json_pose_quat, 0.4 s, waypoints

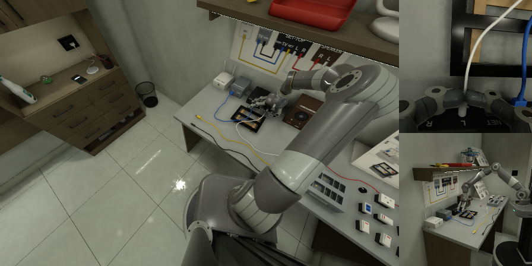R 663 -169 35, 7 10 -99, 42 90 12, 0, tips 0 -14 158, 30 110 168, 0 9 160, -30 110 168. Base. Camera 6 169 741, 51 9 -86, 18 -98 0
{"arm": {"position": [0.663, -0.169, 0.035], "rotation": [0.022, 0.219, 0.974, 0.058], "gripper": 0.000, "thumb": [0.000, -0.014, 0.158], "index": [0.030, 0.110, 0.168], "middle": [0.000, 0.009, 0.160], "ring": [-0.030, 0.110, 0.168]}, "base": [0.000, 0.000, 0.000]}

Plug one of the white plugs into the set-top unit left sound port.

{"arm": {"position": [0.671, -0.174, 0.038], "rotation": [0.041, 0.212, 0.975, 0.055], "thumb": [0.000, -0.012, 0.157], "index": [0.030, 0.109, 0.169], "middle": [0.000, 0.005, 0.158], "ring": [-0.030, 0.110, 0.169]}}
